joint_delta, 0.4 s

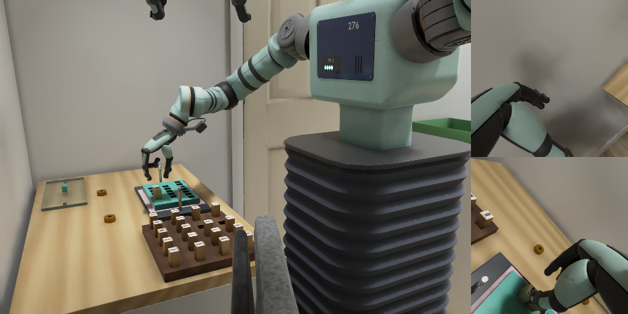R joints 30 51 -41 115 51 -87 80, 465 -213 75, 0 0 -100, 100 4 0, 16, tips 13 19 105, 12 60 106, 5 36 62. L joints 89 82 -59 110 109 -95 80, 498 266 402, 0 0 -100, -100 0 0, 81, tips 13 10 103, 18 -89 104, 3 -90 105. Torso joints 309. Base. Camera 638 671 350, -39 -89 -25, -92 40 -1

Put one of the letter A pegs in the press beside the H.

R555344451475476333625499t500500500i500499500m500500500 L500500500501500500500500 B500500500
